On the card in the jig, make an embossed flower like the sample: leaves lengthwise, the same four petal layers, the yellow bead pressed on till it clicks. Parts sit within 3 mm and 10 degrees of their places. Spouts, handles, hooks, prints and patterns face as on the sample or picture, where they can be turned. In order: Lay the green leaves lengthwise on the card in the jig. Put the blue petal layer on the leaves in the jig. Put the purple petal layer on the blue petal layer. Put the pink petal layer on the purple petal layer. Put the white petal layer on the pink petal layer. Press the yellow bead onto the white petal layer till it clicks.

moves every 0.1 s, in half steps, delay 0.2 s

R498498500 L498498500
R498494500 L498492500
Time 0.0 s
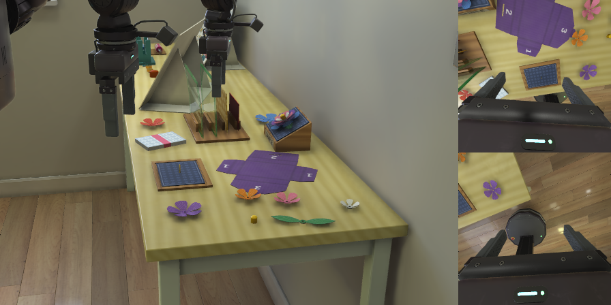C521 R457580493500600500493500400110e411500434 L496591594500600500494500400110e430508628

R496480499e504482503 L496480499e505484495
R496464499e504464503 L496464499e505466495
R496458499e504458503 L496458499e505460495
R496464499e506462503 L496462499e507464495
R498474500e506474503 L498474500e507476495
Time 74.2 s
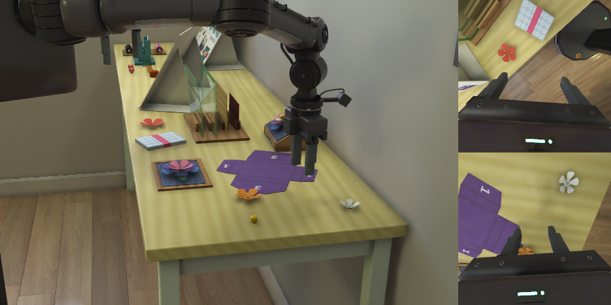C521 R551626551500600500530500404051e506529497 L428588657500600500443500418101e355508668

R584530459500526500500
R565540471500522497500
R532544484500516497500
R510532493500510497500
hold
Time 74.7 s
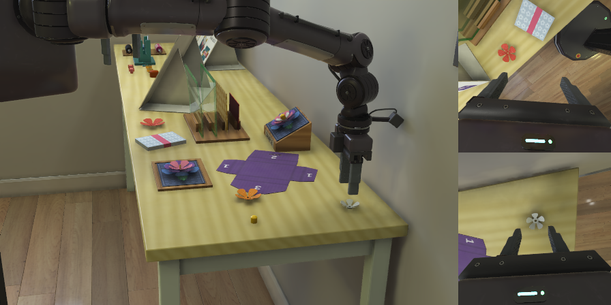C521 R569634543500600500511500401051e507538509 L428588657500600500443500418101e355508668

hold
R496498499500500500500
hold
hold
R500512500500502500500
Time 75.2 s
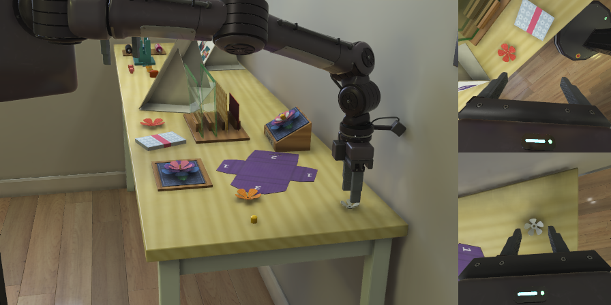C521 R569636543500600500509500400051e506539510 L428588657500600500443500418101e355508668

R501524501500504500500
R499526501
R496520499
R494510497
hold
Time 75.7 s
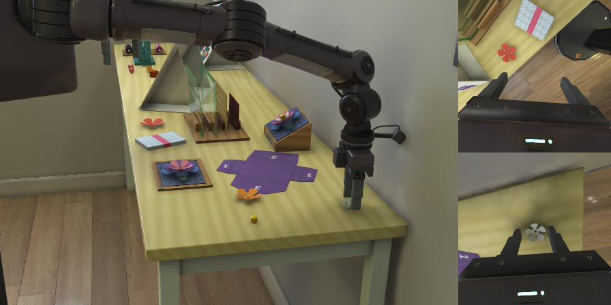C521 R570642543500600500507500400051e506543514 L428588657500600500443500418101e355508668

hold
R496498499500500500488
hold
hold
hold
hold
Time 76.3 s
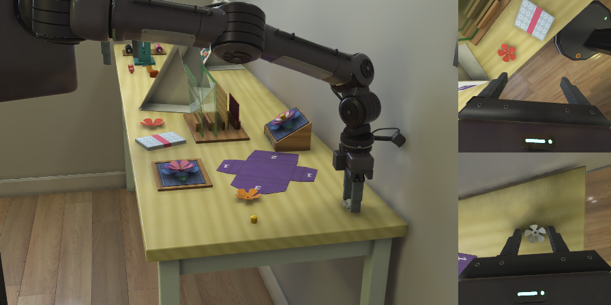C521 R570642543500600500507500400048e505544515 L428588657500600500443500418101e355508668

hold
R496496496
R496488496
R496480499
R496470499
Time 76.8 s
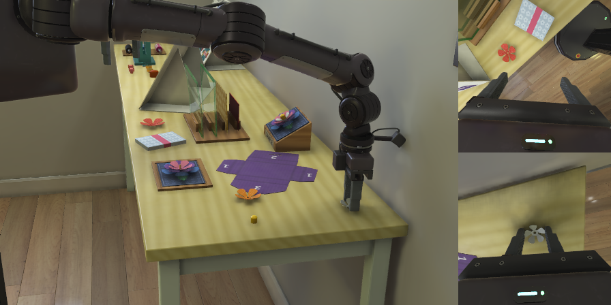C521 R570642543500600500507500400039e506543514 L428588657500600500443500418101e355508668

R496462496
R496462496
R496466499
R496480499
hold
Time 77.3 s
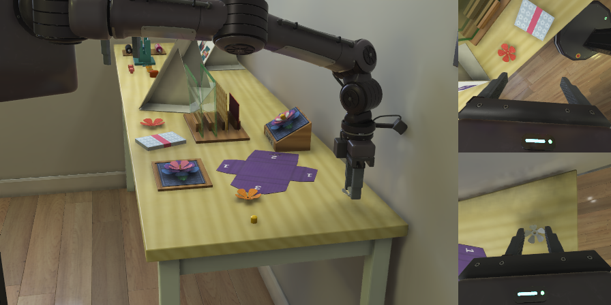C521 R570632543500600500507500400039e506538511 L428588657500600500443500418101e355508668

hold
hold
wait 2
R494498497
hold
hold
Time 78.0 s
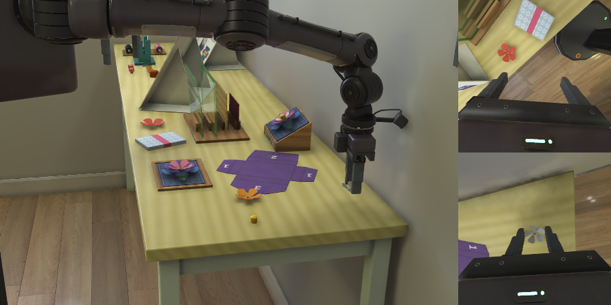C521 R569632543500600500507500400039e507537510 L428588657500600500443500418101e355508668

hold
R487486502500494500500
R475474506501484501500
R454472516501476501500
R434478525500470500500e501474462
R424486529501466499500e498476467
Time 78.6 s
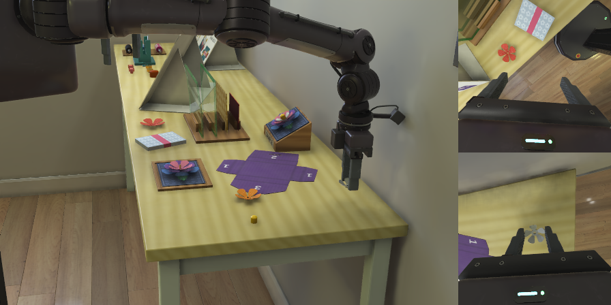C521 R564628545500600500518500402039e507533504 L428588657500600500443500418101e355508668

R423494531500466500500e497484477 Le507496501
R421500532500466500500
R421502532500464500500
R423496533500464500500
R421498532499466501500
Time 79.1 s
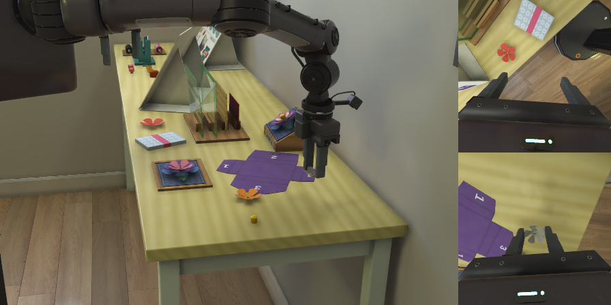C521 R543626554501600500550500413039e506529496 L428588657500600500443500418101e355508668

R421498532500466500500
R423500531501464501500e500490514
R423500531501464501500
R423500531500466500500
R423500533500466500500
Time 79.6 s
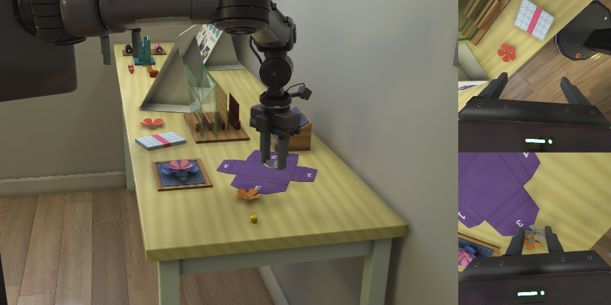C521 R524627563500600500574500432039e506527497 L428589657500600500443500418101e355508668

R421500532500466500500
R421500532500464500500
R423500531500464500500
R423500531500466500500e499496547
R424500532500466500500e498496551
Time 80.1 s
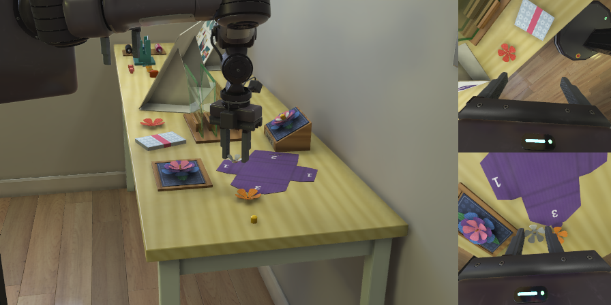C521 R502627572501600500592500461039e507527506 L428588657500600500443500418101e355508668

R424502532501466501500e495500554
R423504531500466503500
R427512529500466500500
R435520526500468500500
R455524518500474500500
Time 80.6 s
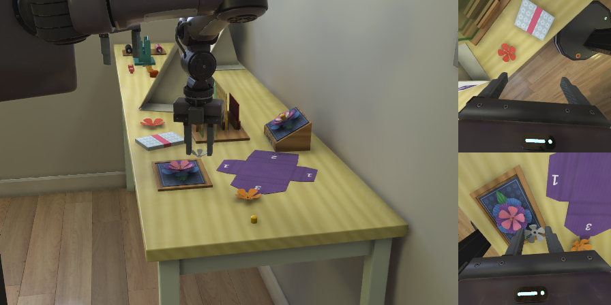C521 R479628582500600500600500497039e505527521 L428588657500600500443500418101e356508668

R476526507500484500500
R492516500501492501500
hold
hold
hold
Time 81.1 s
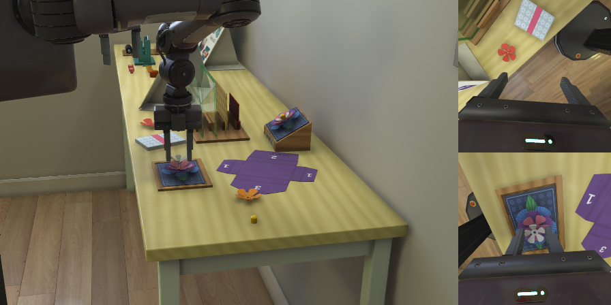C521 R472633585500600500599500511039e503530527 L428588657500600500443500418101e356507668

hold
hold
hold
R503500497
hold
hold
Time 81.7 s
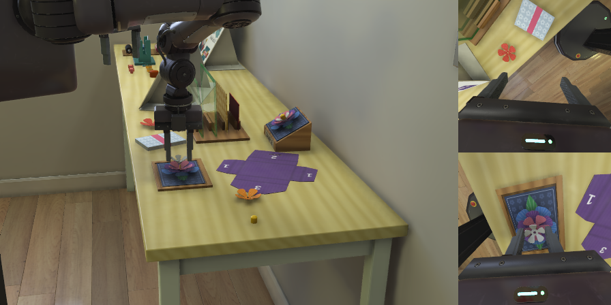C521 R472633585500600500599500511039e504530527 L428588657500600500443500418101e356508668

hold
R499502499
R500504500
R499506501
R499508501
R500510500
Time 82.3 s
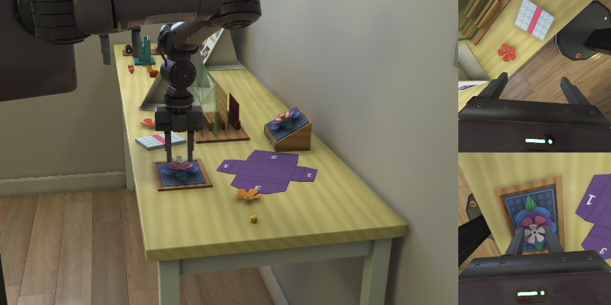C521 R473634586500600500599500511039e503531528 L428588657500600500443500418101e356508668

R500510497
R500508497
R500508497
hold
hold
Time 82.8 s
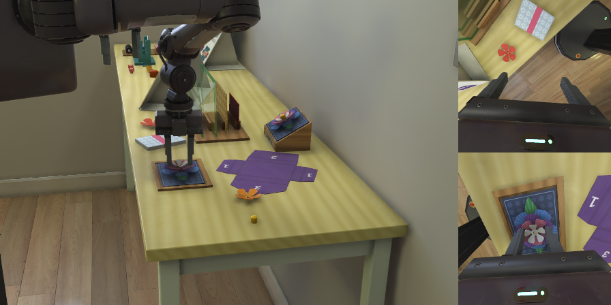C521 R473637586500600500599500511039e503533528 L428588657500600500443500418101e356508668

hold
hold
R500500497499500499503
hold
R500500497500500500514
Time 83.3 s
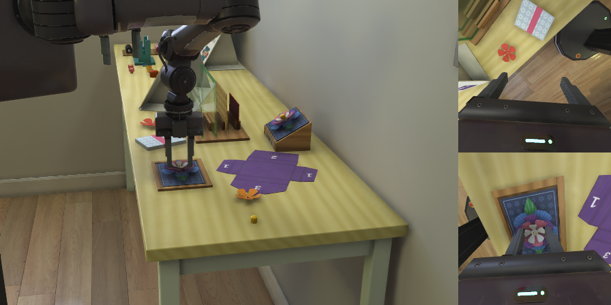C521 R473637586500600500599500511039e503533529 L428588657500600500443500418101e356508668

hold
hold
R497486497
R499466496501502499500e500476497
R511454480501506499500
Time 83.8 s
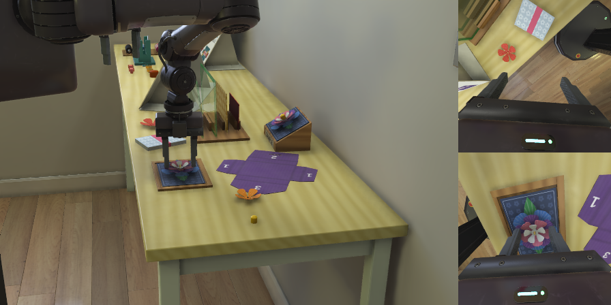C521 R473636586500600500599500511053e503533529 L428588657500600500443500418101e356508668

R529448456500512500478
R544460434500514500500
R556478420500516500500
R557492416500516500500e506490405
R557498416500516500500e499492404
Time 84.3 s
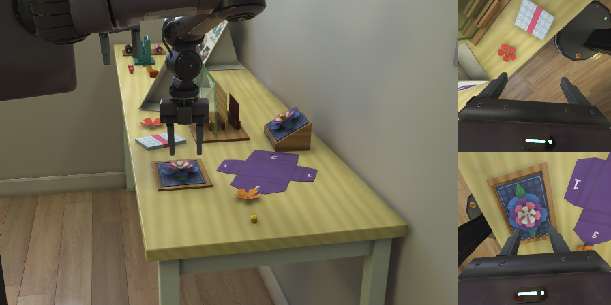C521 R480626575501600500600499502053e506526511 L428588657500600500443500418101e356507668

R556498414500516500500e490498407
R556498414500516500500e485502404
R557500416500516500500e479504410
R558500414499516499500
R557502416499516499500
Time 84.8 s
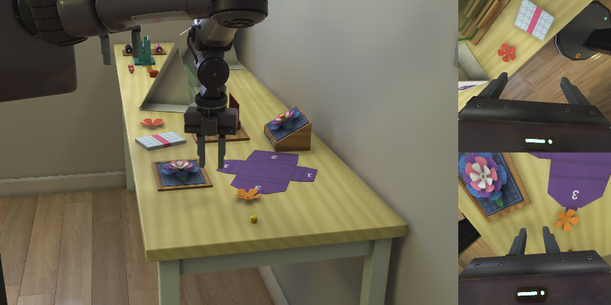C521 R498626550500600501599500484031e503525483 L428588657500600500443500418101e356507669

R557504416500518500500
R553516420500516500500
R546534430500516500500
R533544452500514500500
R518542476499508499500
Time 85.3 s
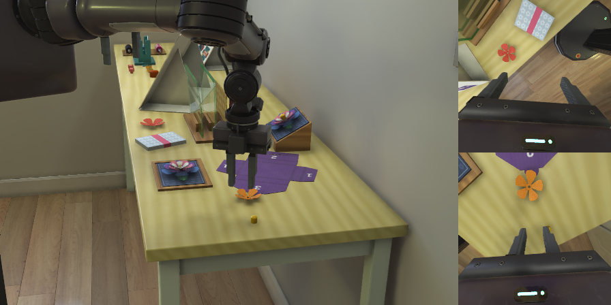C521 R512629529500600501596500471031e494529463 L428588657500600500443500418101e356508668

R506528491499504499500
hold
hold
hold
hold
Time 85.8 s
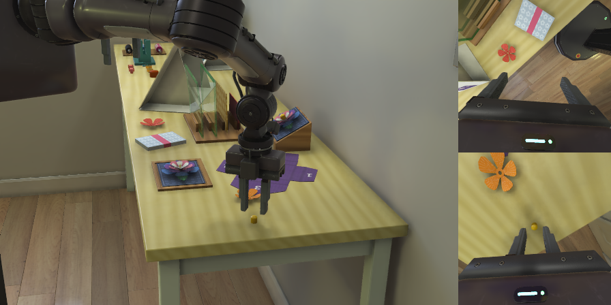C521 R516636524500600500594500465031e494531463 L428588657500600500443500418101e356507668

hold
hold
R499500501
hold
R497498500
hold
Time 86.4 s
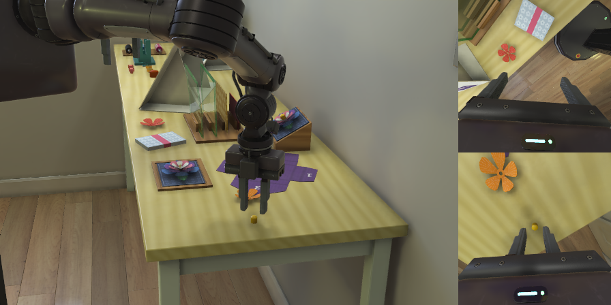C521 R516636525500600500594500465031e494531463 L428588657500600500443500418101e356507668

hold
R500510500
R500522500
R499522499
R500516500
hold
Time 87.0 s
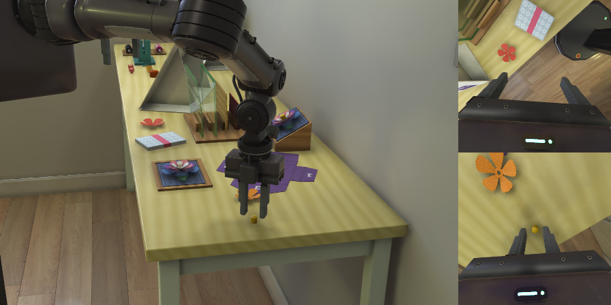C521 R516640525500600500594500465031e495532465 L428588657500600500443500418101e356507668

R497500500
R497498500500500500469
hold
hold
hold
hold
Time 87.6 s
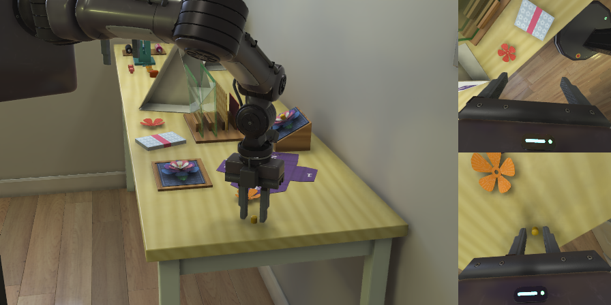C521 R516641525500600500594500465018e495532465 L428588657500600500443500418101e356507668

hold
hold
hold
R499480499
R497458503
R485440519500502500500
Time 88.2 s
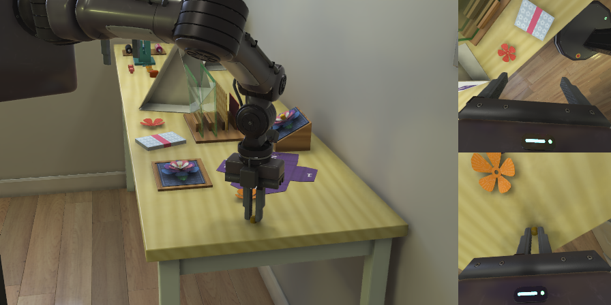C521 R516640525500600500594500465012e495532465 L428588657500600500443500418101e356507668

R469434537
R455450557500502500500
R446474573
R442490580500502500500
R440498581e536490586
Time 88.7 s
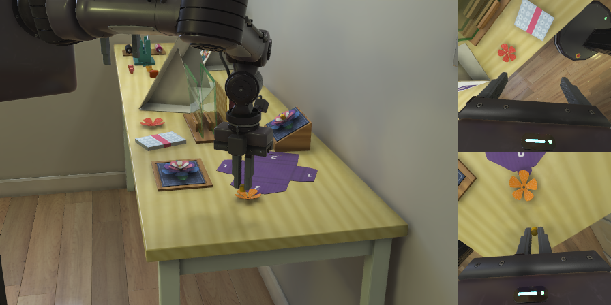C521 R505626540500600500593500463012e498529470 L428588657500600500443500418101e356507668

R440500581500502500500
R439500580
R439500580501502501500
R442500580
R442500580501502501500e505502600
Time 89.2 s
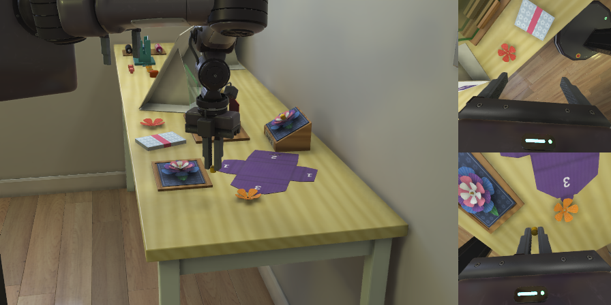C521 R491626560500600500592499462012e506528495 L428588657500600500443500418101e356507669

R442502580
R444510577500502500500
R450518569
R465522547501502499500
R480526523
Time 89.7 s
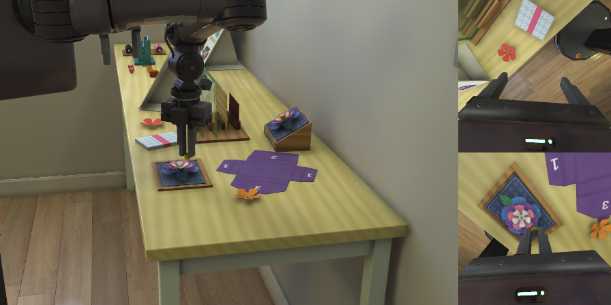C521 R474629584500600499592500460012e505532522 L427589657500600500443500418101e356507669

R493516504
R500504497
hold
hold
hold
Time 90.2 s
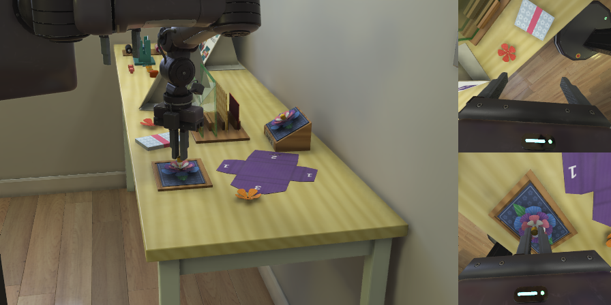C521 R473633586500600500591500459012e504534526 L428588657500600500443500418101e356507669

hold
hold
R500500494
hold
hold
hold
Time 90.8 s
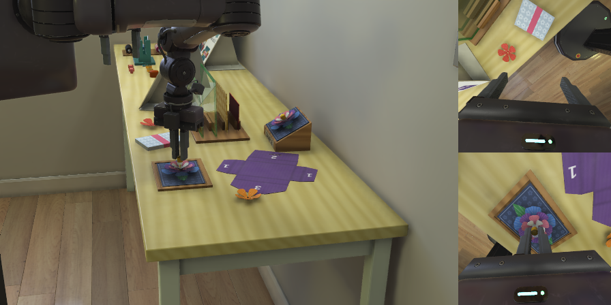C521 R473633586501600500591499459012e504534526 L428588657500600500443500418101e356507669

R500502497
R500506497501500501500
R500508497
R500508497
R499508499
R499508499
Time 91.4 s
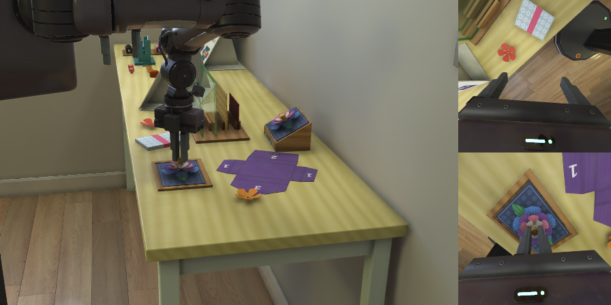C521 R473634585500600500591500459012e504536525 L428588657500600500443500418101e356507669

R500508497
R499510496e497500509
R499514496
R499518496
R499524496
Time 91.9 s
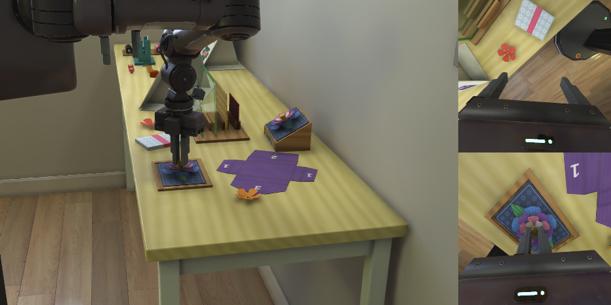C521 R473636586500600501591500459012e504535526 L427588657500600500443500418101e356508668

R499528496
hold
hold
hold
hold
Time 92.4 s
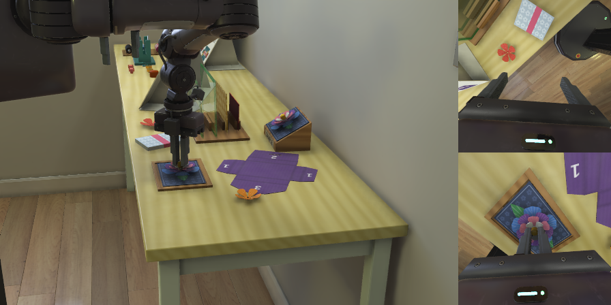C521 R473636586501600501591500460012e504536526 L427588657501600500443500418101e356508668

hold
hold
R499514496499500501500
R499502496
R499496496
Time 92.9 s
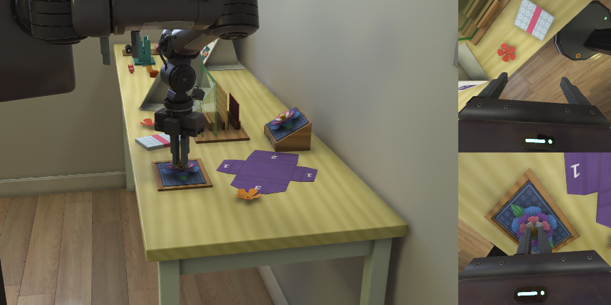C521 R473636586500600500591500460012e504536526 L427589657500600500443500418101e356508668

R499494496
hold
hold
hold
hold
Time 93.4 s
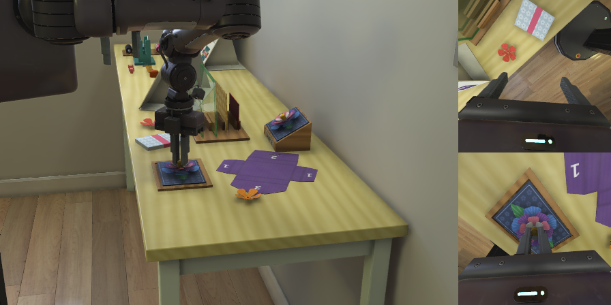C521 R473635585500600500591500460012e504535526 L427588657501600500443500418101e355508668

R500502497
R500504497500500500510
R500502497500500500507
hold
hold
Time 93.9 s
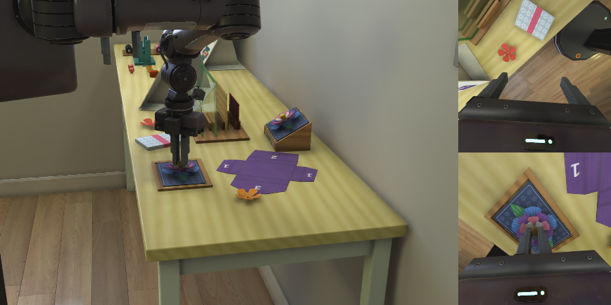C521 R473636585500600500591500460015e504536526 L428588657500600500443500418101e356508668

R499496499
R499482499
R500462497500500500540
R501438501500500500540
R504420510500500500540e499438499
